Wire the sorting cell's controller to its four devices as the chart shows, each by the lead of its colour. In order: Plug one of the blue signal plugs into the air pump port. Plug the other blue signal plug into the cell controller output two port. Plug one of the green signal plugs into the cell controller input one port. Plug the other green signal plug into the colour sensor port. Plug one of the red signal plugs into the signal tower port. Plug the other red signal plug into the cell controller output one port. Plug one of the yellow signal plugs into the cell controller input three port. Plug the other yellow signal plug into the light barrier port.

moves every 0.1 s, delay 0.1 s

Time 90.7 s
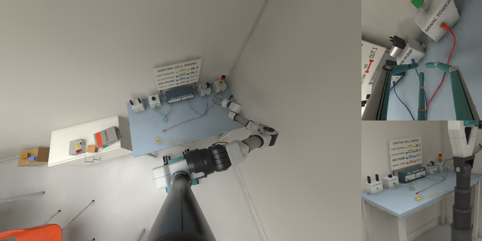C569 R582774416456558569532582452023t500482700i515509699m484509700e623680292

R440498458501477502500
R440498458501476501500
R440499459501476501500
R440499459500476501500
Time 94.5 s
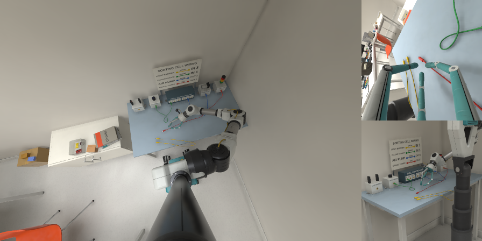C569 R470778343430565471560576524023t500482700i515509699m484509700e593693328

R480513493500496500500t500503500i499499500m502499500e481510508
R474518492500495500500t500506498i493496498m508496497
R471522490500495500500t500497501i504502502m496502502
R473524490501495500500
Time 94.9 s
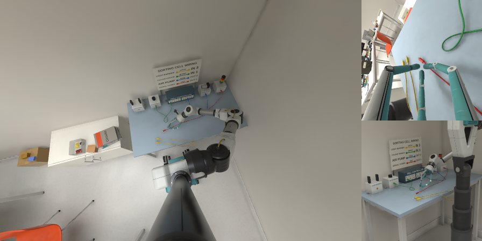C569 R464782341431565468559576527008t500489698i509505698m492505698e586697330

R478523491m496502502
R484521493
R489516496
R494512497
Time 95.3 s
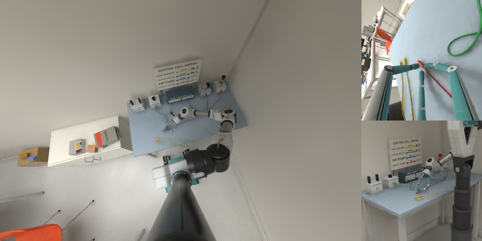C569 R459789339432565466558576529015t500486699i512507699m488507700e580701331

hold
hold
R499502498
Ri500504501m499504501
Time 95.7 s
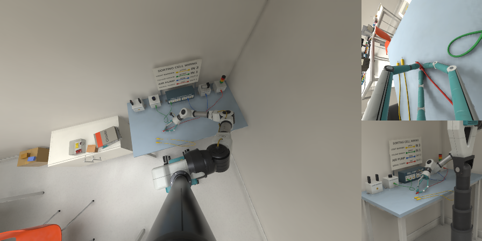C569 R457791339432565467558576530012t500486699i512504698m489504699e579703331

Rm499505501
Ri501505502m499506501
hold
R498500498i501506502m499507501
R498499497i502507502m498507502
R498501497m498507502
R498503497i502506502m498507502
hold
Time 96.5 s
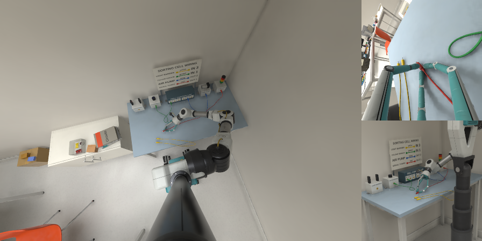C569 R457791339432565467558576529013t500486699i511506699m488506699e578703331

Ri503506502
R499504497
hold
Ri504507502m497507502
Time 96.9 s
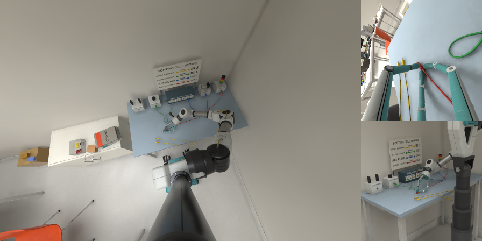C569 R456791339432565467558576529013t500486699i511506699m489506699e578703331

Rm497507503
Rm497508503
R499501497i504508502
R499499498i505508503
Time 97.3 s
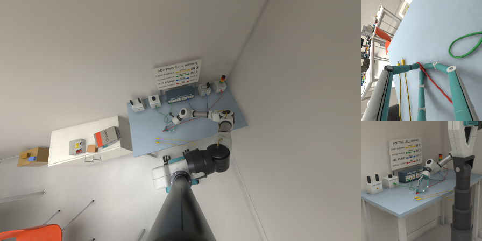C569 R456791339432565467558576529013t500486699i511506699m489506699e578703331

R499500498
R500502498m496508503
R500503498m495507502
Ri505506502
hold
Rm495506502
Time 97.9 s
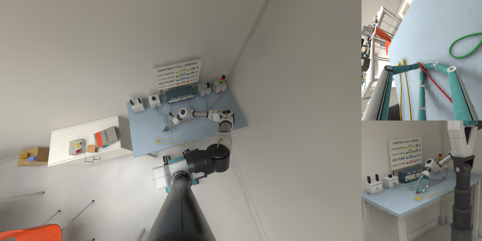C569 R456790339432565467558576529014t500486699i511508700m489507700e578702331

hold
Ri506506502m494506502
Ri489493496m511493496
Ri480487491m520487491
Rm519488491
Ri485495494m515495494
Ri486500495m514500495
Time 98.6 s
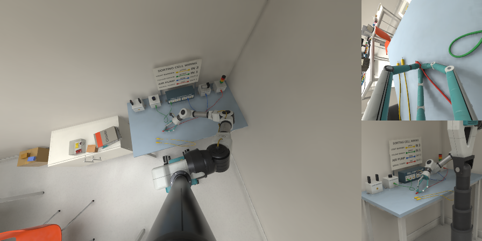C569 R456791338432565466558576529007t500485699i507499697m493499697e578703331

Rt500500501m514501496
Ri486500496
hold
hold
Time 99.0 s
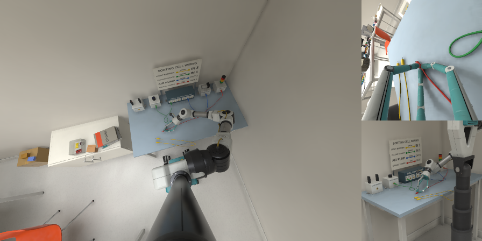C569 R457791338432565466558576530007t500485700i507501697m493501698e578703331

Rm514498495
Ri485498495
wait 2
R500491499
R501483500500501500500
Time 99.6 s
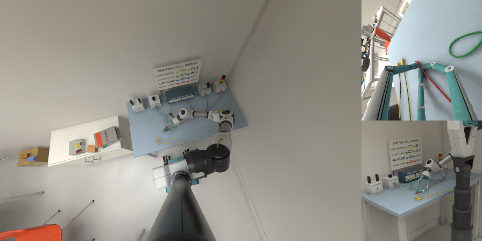C569 R457791338432565466558576530007t500485700i508501698m493501698e579703331

R504471504499504501500
R509464508499508501500
R517463516499514502500
R524467521499520503500
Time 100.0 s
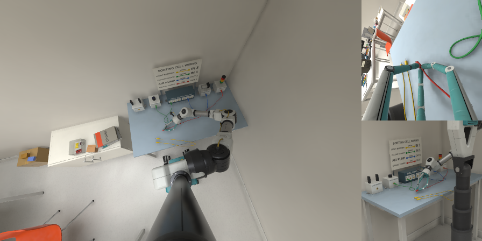C569 R458783340430565469559576526007t500485700i508501698m493501698e585697331

R530477525498524504500
R532484527498526505500e543489472
R532491528499526504500e538493471
R530495527500526504500e534496470
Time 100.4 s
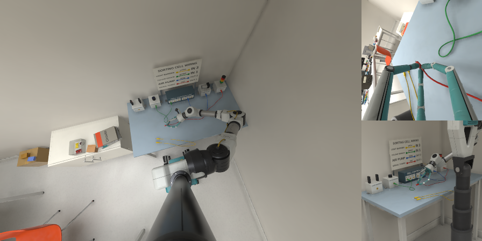C569 R466776349422561486560579510007t500485700i508501698m493501698e597693324

R529498527500527504500e531499470
R528499525500527503500e528500470
R528500525501527503500e524501471
R527500525501527502500e521502473
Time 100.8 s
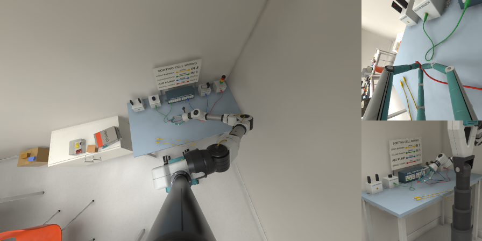C569 R475775359419558508558581493007t500485700i508501698m493501698e605693315

R526500524501528502500
R525499524501528501500
R525498524501528500500
R524498524500527500500
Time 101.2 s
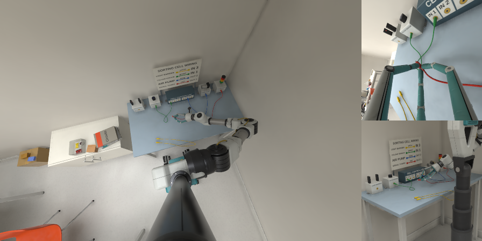C569 R484775368424557532552582478007t500485700i508501698m493501698e610692310

R523499524500527500500
R523499525500527499500
R523498526500528499500
R524498527499528498500
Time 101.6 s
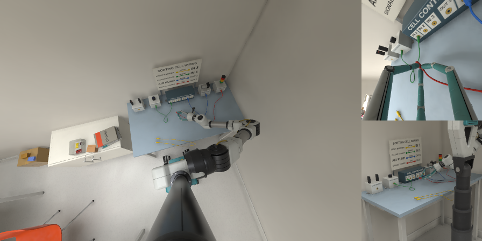C569 R491776376434557549545582466007t500485700i508501698m493501698e611692308

R524499528499528498500
R523501530498527498500e491504508
R521503533498527498500e487508511
R519505536498527498500e483511514
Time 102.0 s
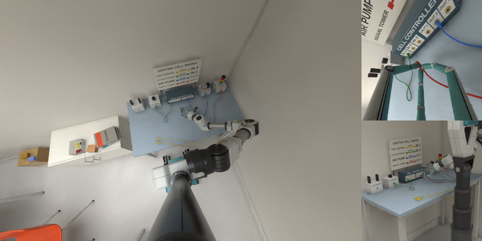C569 R500776387451558565534581453007t500485700i508501698m493501698e609693310

R515508537498525498500
R510510537498523498500
R505511535498518498500
R501512531499513499500
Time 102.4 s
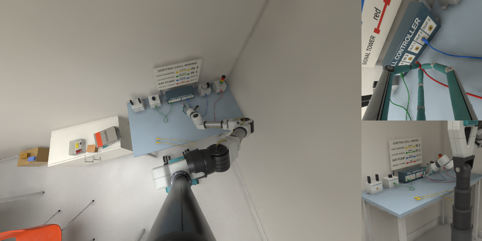C569 R507779400473561574520579442007t500485700i508501698m493501698e601698316

R498511525499508499500
R497509518
hold
R498502505
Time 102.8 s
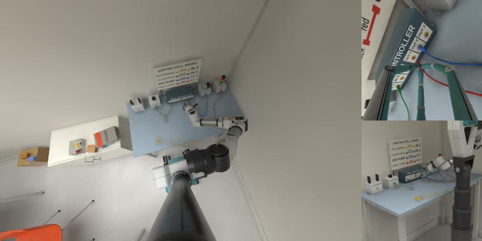C569 R508782407480562576516578440007t500485700i508501698m493501698e597701318

hold
hold
hold
hold
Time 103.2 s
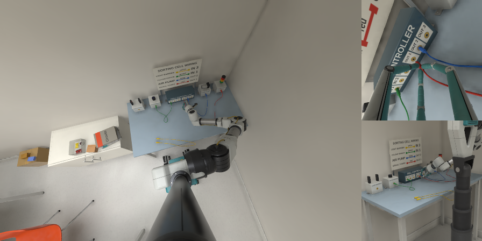C569 R508783409480562576515578440007t500485700i508501698m493501698e596701318

R498499502
R497499505
R496499507
R496499508499500499500
R496498509
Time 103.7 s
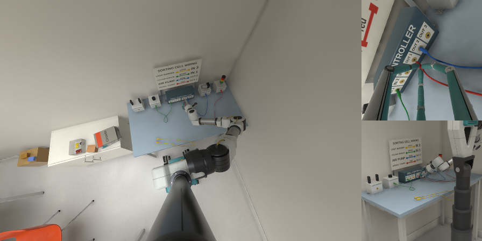C569 R507783411480562576515578440007t500485700i508501698m493501698e595702319

R496497511
R496496511
R496495510
R497494510
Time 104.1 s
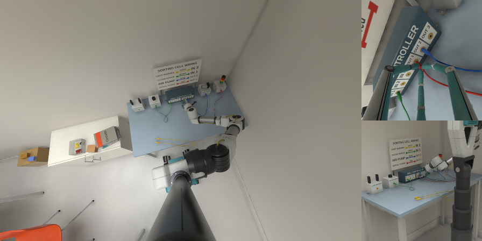C569 R506783414481563575516577439007t500485700i507503698m492502698e594702321

R497494510
hold
Ri486493495
Rm515493494
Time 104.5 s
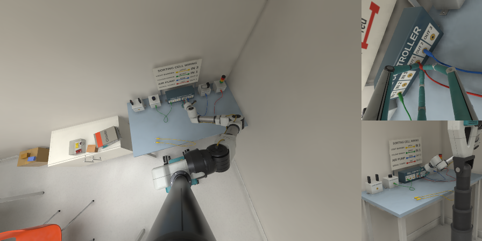C569 R506782415481564575516577438010t500485700i507506698m492505698e593701322

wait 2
R499497507
R499497508
R499497509
R499496510
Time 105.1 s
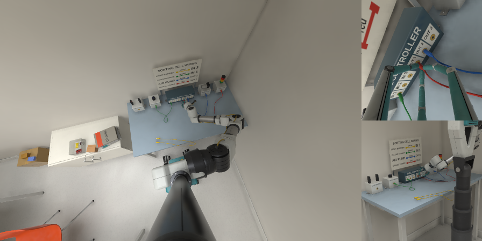C569 R506782416481564574516577438010t500485700i507507698m492506698e593701323

R498495511
R497495509
R497494510
R497496509
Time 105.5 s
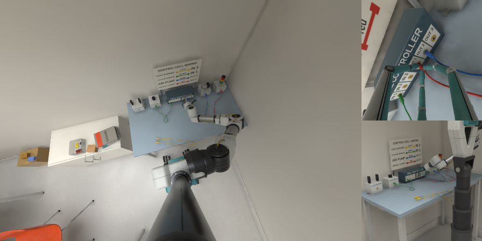C569 R506782417481564574516577438011t500485700i507507698m492507698e592701323

R499499503
R500503498
R501505494
R501505493
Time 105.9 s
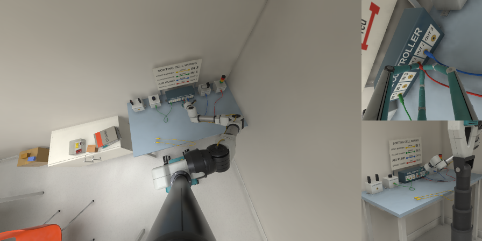C569 R506782416481564575516577438009t500485700i507505698m492505698e593701323

R501504494
hold
hold
hold
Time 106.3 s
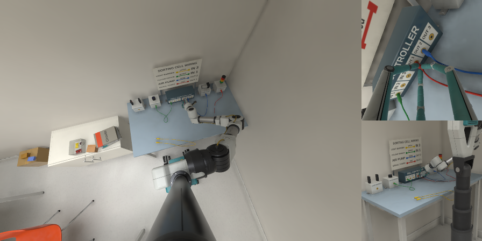C569 R506783415481563575516578439007t500484701i507500698m492500697e593702321

hold
Rt500499499i509510502m492511503
Rt500498498i512512502m489513503
Rt500497499i513513502m489514503
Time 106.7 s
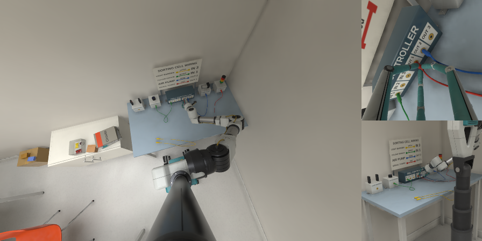C569 R506784414481563575516578439013t500483700i510505699m490505698e593702321

Ri505503501m495503501
Rt500500501i499498500m501498500
Rm503496499
Rt500501500i498498499
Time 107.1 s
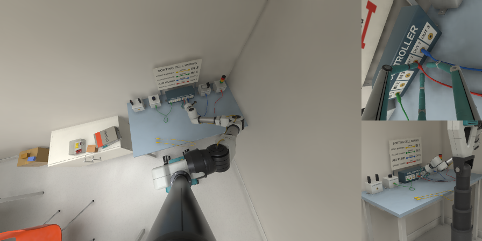C569 R506784414481563575516577439026t500482700i517511700m483511700e593702321

hold
Ri499499500
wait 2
R500493495
R500486489
R498479478501498500500
R494476467501495501500
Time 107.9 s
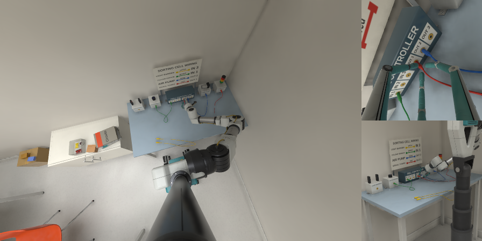C569 R507782413481563575516578439023t500482700i515509700m484509699e594701320

R488478454502490501500
R482482444503486501500
R477489437503482501500
R474493434504479502500
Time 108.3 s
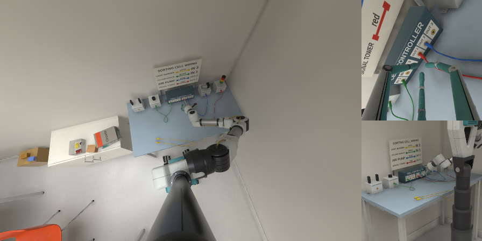C569 R502776399473561574521579442023t500482700i515509700m484509699e601698316

R472497433503477502500e518494483
R472498434503476502500e517493485
R472499434502475502500
R472499435502474501500
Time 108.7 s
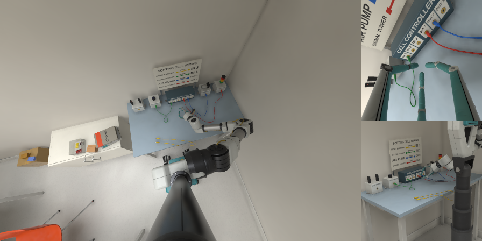C569 R493775379455559568533581451023t500482700i515509700m484509699e606697311

R471499436501474501500
R472499437500474500500
R471499438499474500500
R471499438499474499500
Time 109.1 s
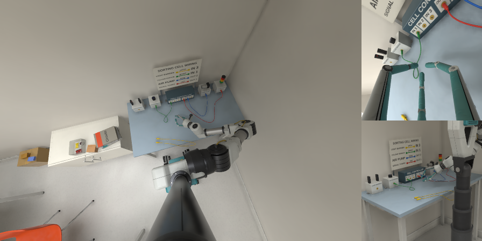C569 R484775362440557556543582461023t500482700i515509700m484509699e607697309

R470498437498474498500
R469498437498475497500
R469498437498475496500
R468498438498477496500
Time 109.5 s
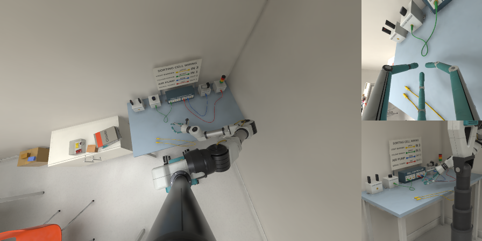C569 R474775342429559538553580473023t500482700i515509700m484509699e607696311

R470500442498479496500
R471502448498482496500
R474504458499485496500
R476506468499488497500
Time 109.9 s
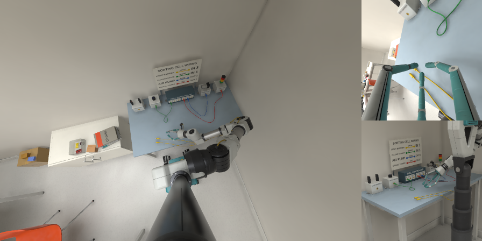C569 R464775323425563520561578485023t500482700i515509700m484509699e601697317

R480507478500491498500
R485508487
R490505494500497499500
hold
